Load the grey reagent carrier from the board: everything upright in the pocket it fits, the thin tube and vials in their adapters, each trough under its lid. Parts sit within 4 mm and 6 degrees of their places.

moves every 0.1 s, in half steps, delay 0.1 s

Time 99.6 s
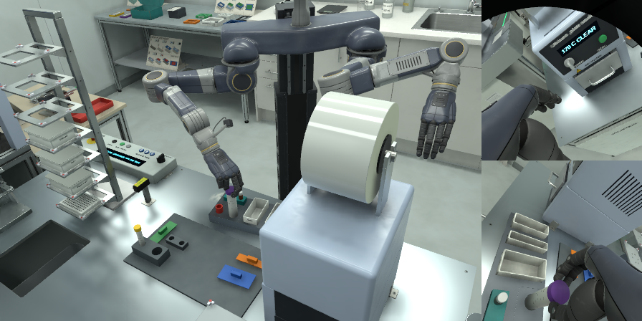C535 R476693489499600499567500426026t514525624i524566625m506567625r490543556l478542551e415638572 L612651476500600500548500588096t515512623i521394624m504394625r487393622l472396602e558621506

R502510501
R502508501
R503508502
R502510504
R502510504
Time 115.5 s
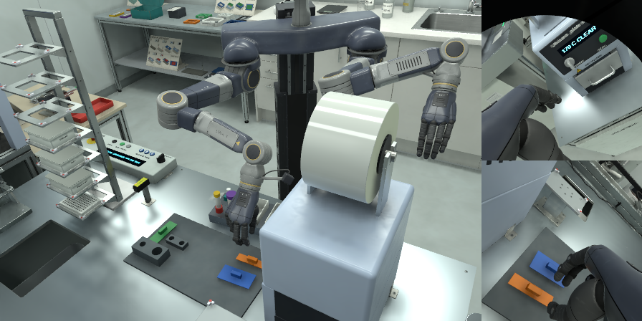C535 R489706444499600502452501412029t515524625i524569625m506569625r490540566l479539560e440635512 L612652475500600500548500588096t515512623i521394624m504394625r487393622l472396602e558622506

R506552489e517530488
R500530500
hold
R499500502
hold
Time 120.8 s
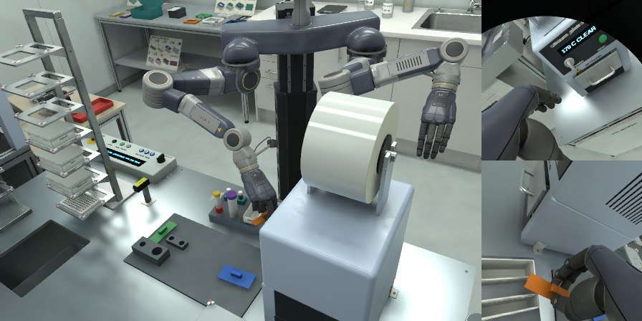C535 R503701471501600496554496416007t515536624i524557625m506559625r490543556l478542551e425620531 L612651476500600500548500588096t515512623i521394624m504394625r487393622l472396602e558622506

R517498533500466497500
R516498532498466499500e501484506
R514502534498466499500e498498506
R516504532498468499500
R514506528498472499500
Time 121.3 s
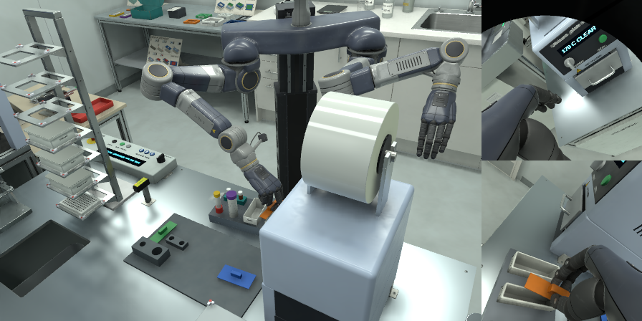C535 R507701479504600496578494437007t515536624i524557625m506559625r490543556l478542551e425616533 L612651476500600500548500588096t515512623i521394624m504394625r487393622l472396602e558622506

R511510521500478500500
R509514515500484500500
R505514509
R502514504500498500500
R500512503
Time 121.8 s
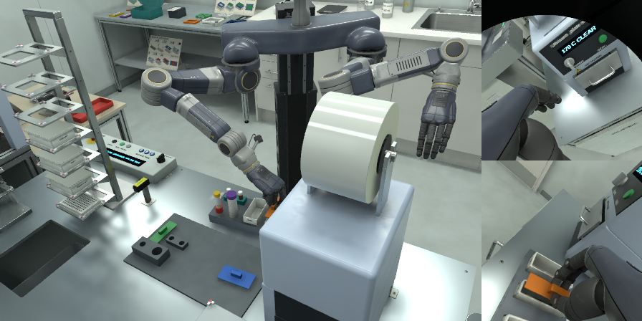C535 R509705482505600496585494447007t515536624i524557625m506559625r490543556l478542551e424622533 L612652476500600500548500588096t515512623i521394624m504394625r487393622l472396602e558622506

R500508503
hold
R503500502
hold
hold
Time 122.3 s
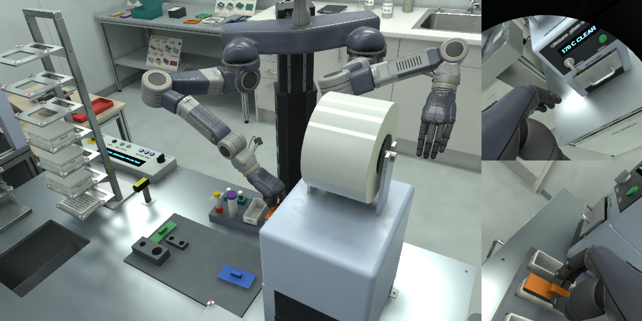C535 R509706482505600496585494448007t515536624i524557625m506559625r490543556l478542551e424622533 L612651476500600500548500588096t515512623i521394624m504394625r487393622l472396602e558622506

hold
R500500503
R499504502502500501500
R499508502
R502510501e503504492
R502510501e503502492
R500510503e501504496
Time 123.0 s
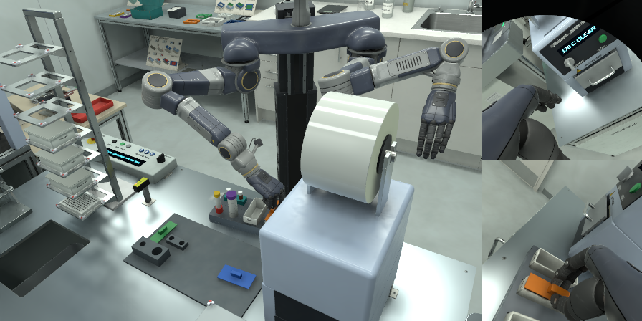C535 R508708482504600497585495448007t515536624i524557625m506559625r490543556l478542551e424623532 L612651476500600500548500588096t515512623i521394624m504394625r487393622l472396602e558622506

R502508504e500504497
R503504502
Rt504517494i497489496
hold
hold
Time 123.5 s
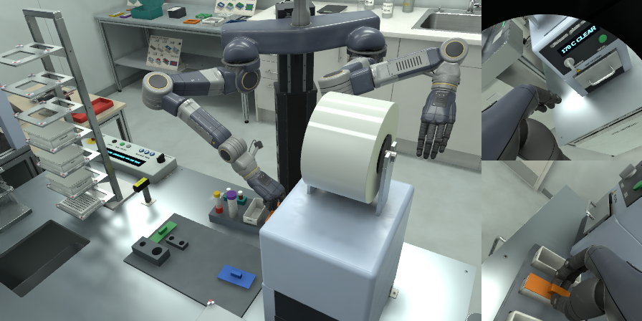C535 R509710483504600497585495447007t515536624i524557625m506559625r490543556l478542551e424624532 L612651476500600500548500588096t515512623i521394624m504394625r487393622l472396602e558622506

Rt503511497i499494498m500496498
Rt500502500i500499500m500499500
Rt500499500i500501500m500501500
Rt500498500i500503500m500503500
Rt500497500i500504500m500504500
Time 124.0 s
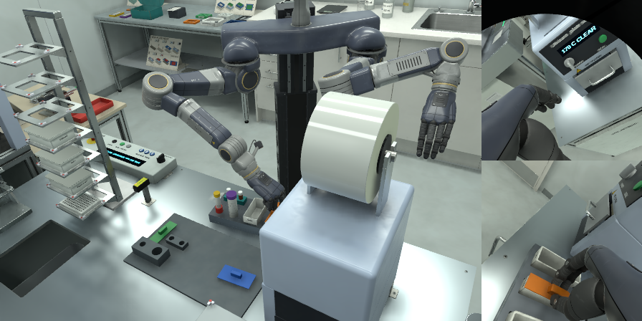C535 R509710483504600497585495447010t515535625i524559626m507561625r490543556l478542551e424624532 L612651476500600500548500588096t515512623i521394624m504394625r487393622l472396602e558622506

Rt500493500i500507500m500507500r500499501l500499501
Rt500492500r501497503l500500503
Rt501492500m500502500r500498506l500499504
Rt501497500r500499504l501498506
Rt501500500r500500503
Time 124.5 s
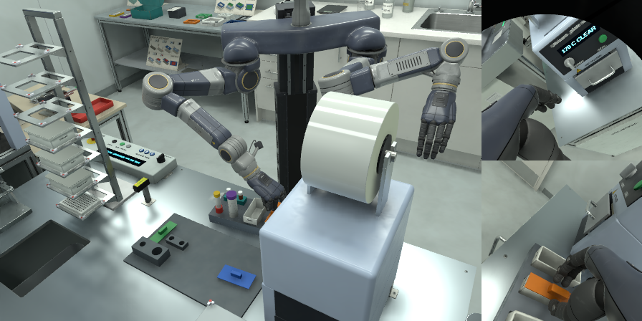C535 R508710483504600497585495447025t515526624i524566626m507567625r490540560l478541554e424624532 L612652476500600500548500588096t515512623i521394624m504394625r487393622l472396602e558622506

Rt500501500r500500502l500500502
Rt500501500r500500502l500500502
Rr500500502
Rr500500502
Rr500500502
R502494501i500501500m500501500r500500502l501499501
R502480501
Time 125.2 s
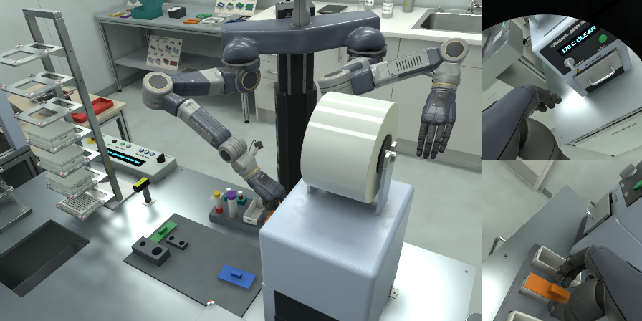C535 R509709482504600497585495447024t515527624i524566626m507566625r490540565l478539559e424624532 L612651476500600500548500588096t515512623i521394624m504394625r487393622l472396602e558622506

R498470496500504500500
R489472481500516500500
R480480470502528501500
R479488461502534501500e504486495
R479494458500536500500e500512497
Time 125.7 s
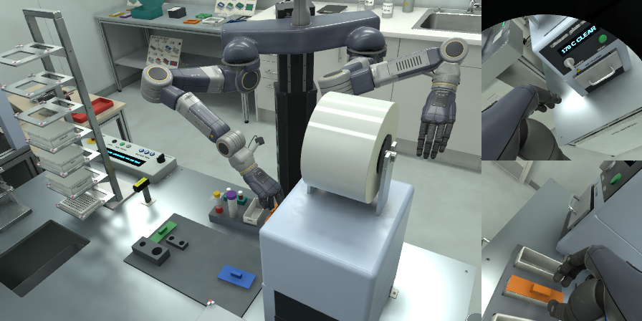C535 R505704476503600497574496433025t515527624i524567626m507567625r490540566l479539560e425618532 L612652476500600500548500588096t515512623i521394624m504394625r487393622l472396602e558622506

R476498459500536500500
R475498458500536503500
R476498459500536503500
R476498459500536500500
R476498459500536500500
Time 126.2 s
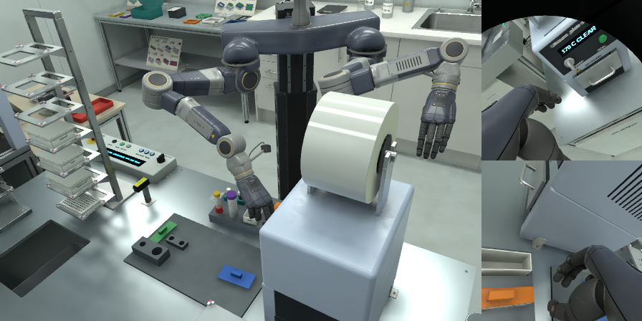C535 R498703464502600497547497412025t515527624i524567626m507567625r490540566l479539560e424625531 L612651476500600500548500588096t515512623i521394624m504394625r487393622l472396602e558622506

R476500459502536501500e510518480
R477500457502536501500e514514475
R477498457500536503500e514516475
R476498459499536502500e517516475
R476498459500536500500e517510475 Le499494502
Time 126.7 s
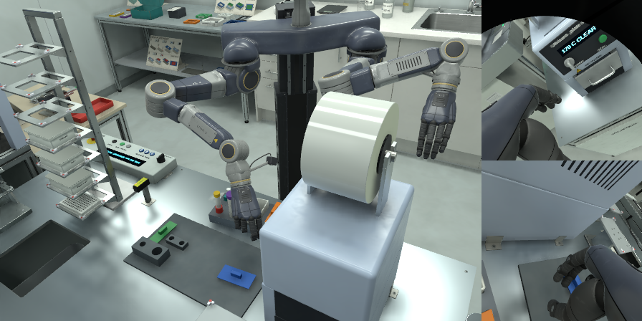C535 R491704452500600498514498401025t515527624i524567626m507567625r490540566l479539560e427629526 L612652476500600500548500588096t515512623i521394624m504394625r487393622l472396602e558622506

R476498459502534501500
R476500459502534501500
R478504460500536500500
R476506459500536500500
R476510459502536501500e530508465
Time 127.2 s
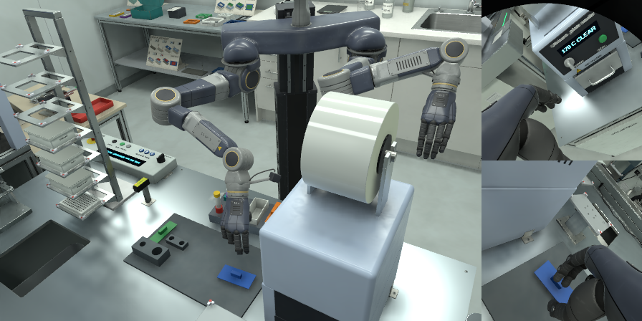C535 R484704439500600499480499402025t515527624i524567626m507567625r490540566l479539560e433632519 L612652476500600500548500588096t515512623i521394624m504394625r487393622l472396602e557621506

R478516460502534501500
R478524463499530502500
R482532471500524500500
R491532485500516500500
R496524495
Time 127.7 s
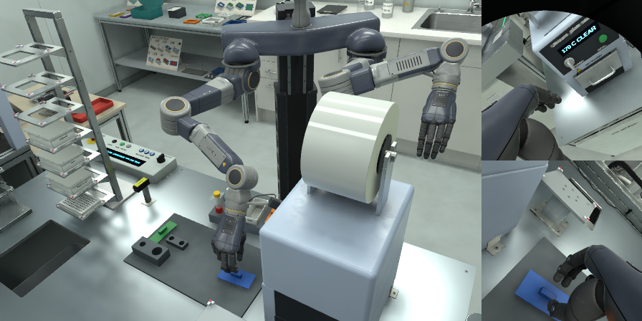C535 R478712430500600501456501410025t515527624i524567626m507567625r490540566l479539560e440638512 L612651476500600500548500588096t515512623i521394624m504394625r487393622l472396602e558621506

R500510500499502502500
hold
hold
hold
R500504503
R499512502
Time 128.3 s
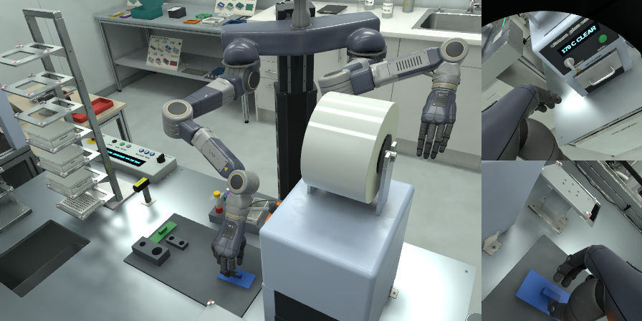C535 R478713430500600500455500411025t515527624i524567626m507567625r490540566l479539560e441639511 L612651476500600500548500588096t515512623i521394624m504394625r487393622l472396602e558621506

R499520502
R499524502
R500522503
R502514501
hold
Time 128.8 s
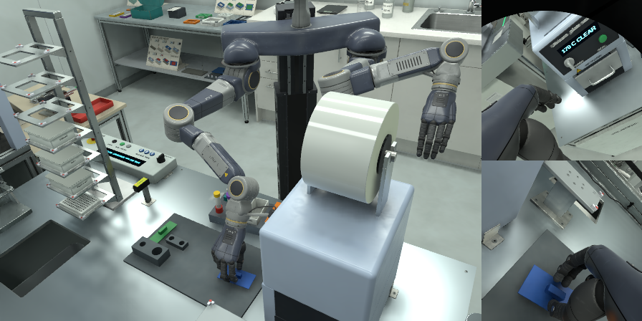C535 R478719430500600500455500411025t515527624i524567626m507567625r490540566l479539560e441643511 L612652476500600500548500588096t515512623i521394624m504394625r487393622l472396602e558621506

R500500503
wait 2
Rt500505500i500494500m500495500
hold
Rt500505500i500494500m500495500
Rt500505500i500493500m500495500
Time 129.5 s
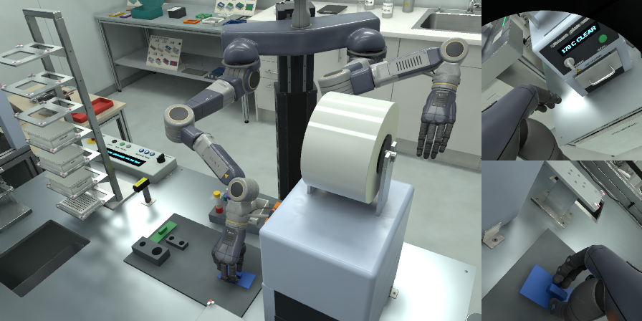C535 R478720430500600500455500411017t516531625i524562626m507563625r490540566l479539560e441643511 L612651476500600500548500588096t515512623i521394624m504394625r487393622l472396602e558621506

Rm500495500
Rt499505500m500495500
Rt500505498i499496498m500498499l500500499
Rt501514495i498493497m499496497r500500498l500500498
Rt502519493i498490496m499493496r500500497l501500497
Rt502518493
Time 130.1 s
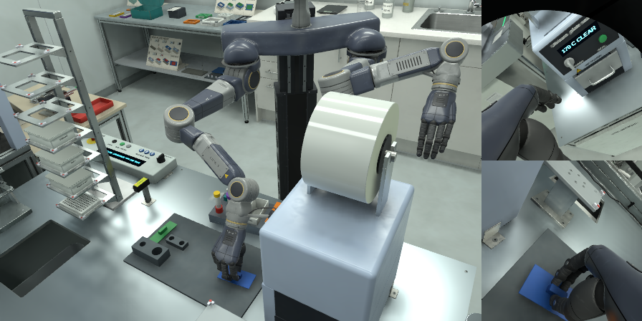C535 R478720430500600500455500411008t515535624i523558625m506558625r490540565l479539559e441643511 L612652476500600500548500588096t515512623i521394624m504394625r487393622l472396602e558621506

Rt502521492i498489496m500492496r500500497l501501497
Rm500491496r500500497
Rt502522491i498487495l500500497
Rr500500497l500500498
R502498501t502521492i498488496l500500498
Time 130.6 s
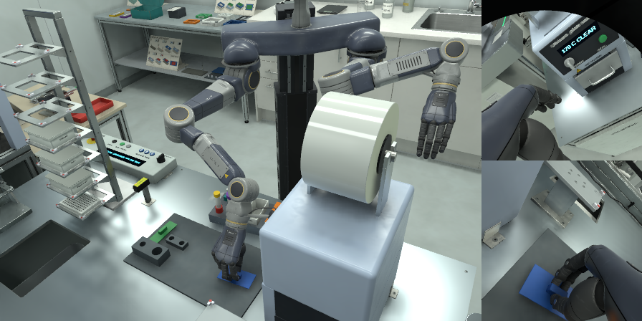C535 R478720430500600500455500411006t515536624i524557625m507558625r490540560l479539554e441643511 L612651476500600500548500588096t515512623i521394624m504394625r487393622l472396602e558621506

R503486502t502520492i497489496r500501497l500501498
R504470505500496500500
R505450514498490499500t503518493i497490496m499492496l500501498e485470509
R506438525498482499500t503517494m499493497r500501499e477460517
R509444535500474500500i498491496l500501499e468462528
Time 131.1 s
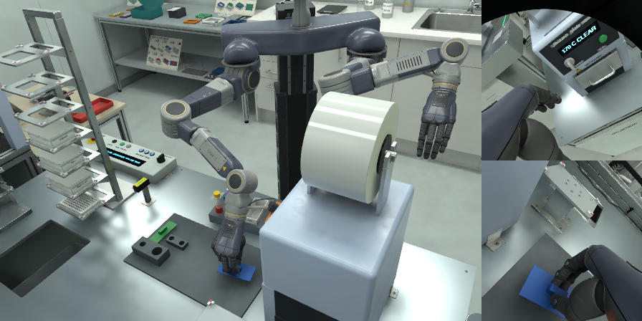C535 R479710433500600500462500408007t515536624i523557626m507558625r490541557l478541552e437637514 L612651476500600500548500588096t515512623i521394624m504394625r487393622l472396602e557621506

R511458541500470500500t502516494l500501499e468472531
R513468545500466500500r499501499e469480534
R514476547500464500500t502517494i499490497m499492497e472482536
R514482547500464500500t503519493i498489496m499491496r499501499e472486536
R514486547500464500500t503520492i498488496r500501499e476486537
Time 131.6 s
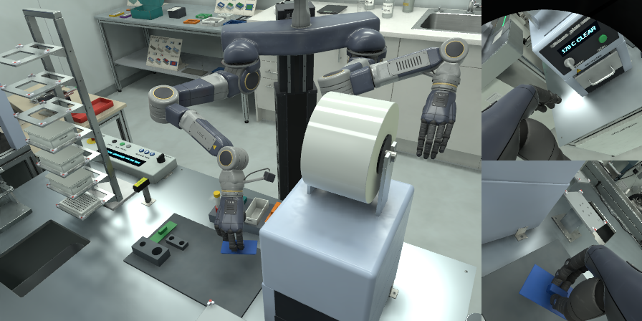C535 R482702445499600500493500400007t515536624i524557626m506558625r490542556l478542551e428630525 L612651476500600500548500588096t515512623i521394624m504394625r487393622l472396602e557621506

R514488547500464500500i498489496e477484536
R515494549501466498500t503519493m499492496e481488534
R514492547501466498500t502518493i498490496r500501500
R513496548500464500500
R513496548500464500500t502517494m500493497
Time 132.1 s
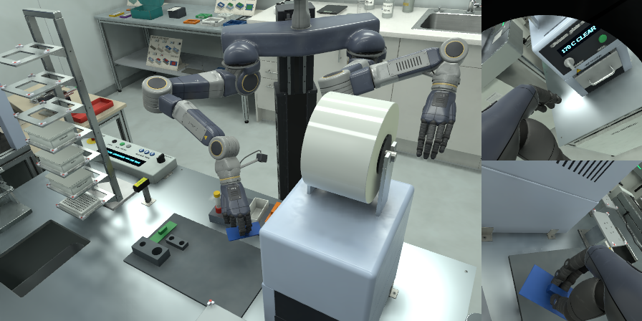C535 R485700457500600499527499404007t515536624i524557625m506558625r490543556l478542551e423626535 L612651476500600500548500588096t515512623i521394624m504394625r487393622l472396602e558622506

R513498548500464500500e490484525
R514498547500464500500e493484522
R514500547500464500500e492492524
R513500548500464500500e493500522
R513498548500464500500e490506525
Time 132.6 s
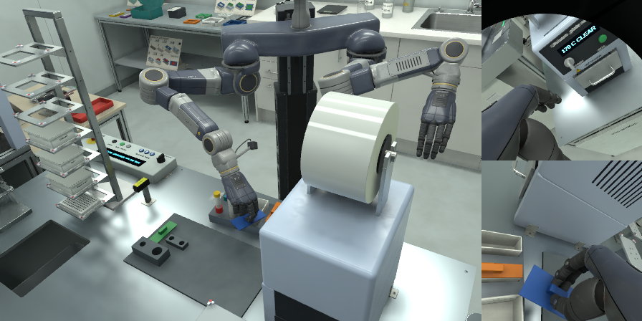C535 R489701470500600499558499418007t515535624i524557625m506558625r490543556l478542551e420623542 L612651476500600500548500588096t515512623i521394624m504394625r487393622l472396602e558622506

R515498549501464498500e489514524
R514500547500464500500
R514502547500464500500
R514502547500464500500
R513502543500466500500
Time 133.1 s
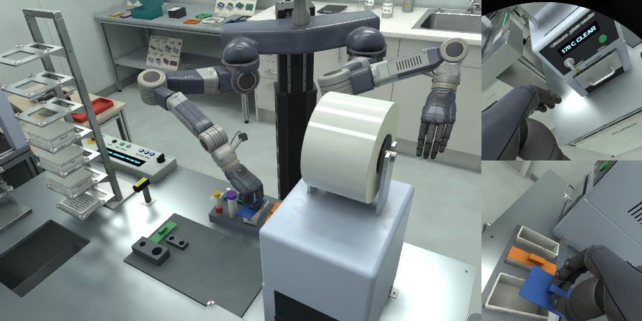C535 R492701483501600499582499443007t515535624i524557625m506558625r490543556l478542551e417629550 L612652476500600500548500588096t515512623i521394624m504394625r487393622l472396602e557621506

R512506537500472500500
R509512527500480500500
R505514516500488500500
R504514508
R502514504
